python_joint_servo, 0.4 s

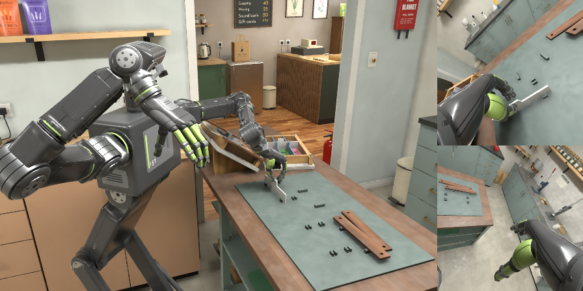R joints 141 69 -88 114 -79 101 -133, 360 -299 396, 0 1 -100, 100 0 0, 96, tips 15 -12 123, 21 106 124, 4 106 125, -13 107 122, -28 104 102. L joints 89 64 -99 129 48 -94 108, 426 295 73, 0 0 -100, -75 -66 0, 13, tips 15 -34 124, 24 -62 125, 7 -62 125, -10 -41 66, -21 -39 59. Torso joints 455. Base. Camera 724 -896 687, -39 85 -36, 91 40 -3
right.servo_j([2.453, 1.207, -1.531, 1.997, -1.380, 1.769, -2.327])
right.gripper.move(0.096)
right.move_thumb(0.015, -0.012, 0.123)
right.move_index(0.021, 0.106, 0.124)
right.move_middle(0.004, 0.106, 0.125)
right.move_ring(-0.013, 0.107, 0.122)
right.move_little(-0.028, 0.104, 0.102)
left.servo_j([1.557, 1.109, -1.724, 2.248, 0.846, -1.644, 1.884])
left.gripper.move(0.013)
left.move_thumb(0.015, -0.034, 0.124)
left.move_index(0.024, -0.062, 0.125)
left.move_middle(0.007, -0.062, 0.125)
left.move_ring(-0.010, -0.041, 0.066)
left.move_little(-0.021, -0.039, 0.059)
torso.move(0.455)
base.move(0.000, 0.000, 0.000)

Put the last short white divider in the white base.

left.servo_j([1.525, 1.107, -1.740, 2.242, 0.808, -1.619, 1.894])
left.gripper.move(0.016)
left.move_thumb(0.015, -0.031, 0.124)
left.move_index(0.024, -0.063, 0.125)
left.move_ring(-0.010, -0.041, 0.067)
